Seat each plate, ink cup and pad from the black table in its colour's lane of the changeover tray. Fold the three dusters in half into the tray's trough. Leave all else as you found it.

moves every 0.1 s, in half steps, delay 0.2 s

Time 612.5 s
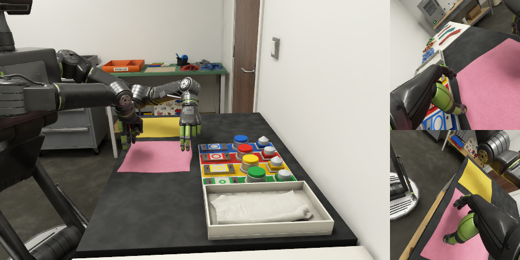C522 R437607482500599485501515599080t515499624i524594625m506594625r490541566l478539560e383544418 L491606481500599484501516599080t515501624i523406626m506406625r490460566l478461560e433581553

Re502506503
hold
R496498501
hold
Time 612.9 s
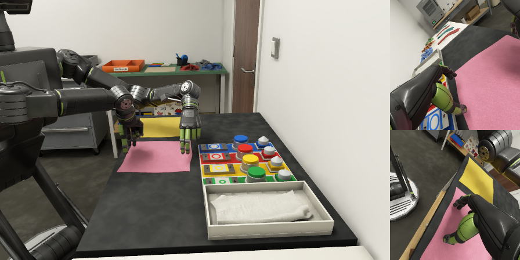C522 R437609482500599484502516599080t515499624i524594625m506594625r490541566l478539560e383546418 L491608482499599484501516599080t515501624i523406626m506406625r490460566l478461560e433582553

hold
R497504500 L497504500
R497510500e498516501 L496510498
R497512500e500524503 L498512497
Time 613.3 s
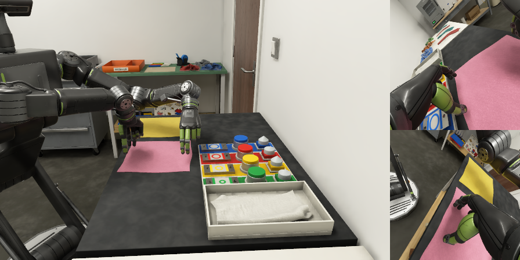C522 R436609483500599484502516599080t515499624i524594625m506594625r490541566l478539560e383546418 L491608482500599484501516599080t515501624i523406626m506406625r490460566l478461560e433582553

R496510498e498524501 L499510498
R496510498e500522503 L497510500
R497510500e502520506 L496510498
Re501512504
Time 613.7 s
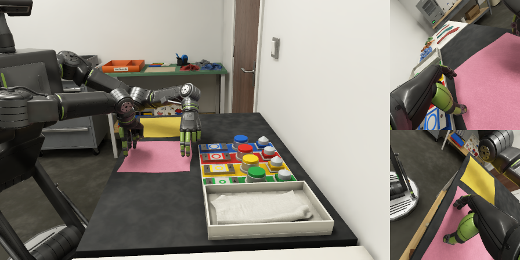C522 R436612483500599484502516599080t515499624i524594625m506594625r490541566l478539560e383550418 L491611482499599484501516599080t515501624i523406626m506406625r490460566l478461560e433582552

R497500500
hold
hold
L497498500
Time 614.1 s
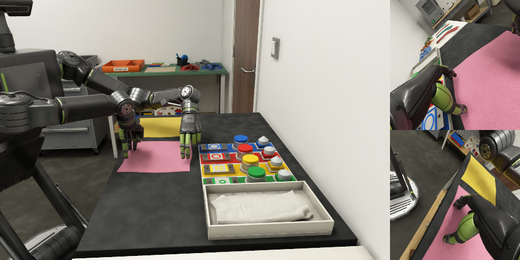C522 R436613482500599484502516599080t515499624i524594625m506594625r490541566l478539560e383552418 L491612481499599484501516599080t515501624i523406626m506406625r490460566l478461560e433583552

R497500500 L497500500
L497502500
R497502500
R497502500 L497500500
R496502498 L496502498
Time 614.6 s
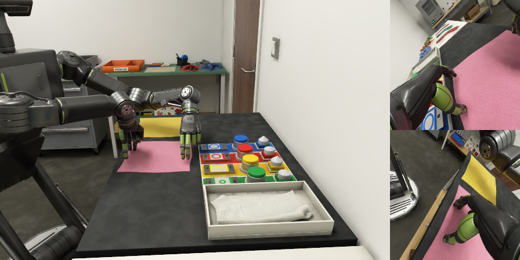C522 R436614482500599484502516599080t515499624i524594625m506594625r490541566l478539560e383552418 L491613481500599484501516599080t515501624i523406626m506406625r490460566l478461560e433583552

hold
R497502500 L497502500
Lt500499501
R499500498
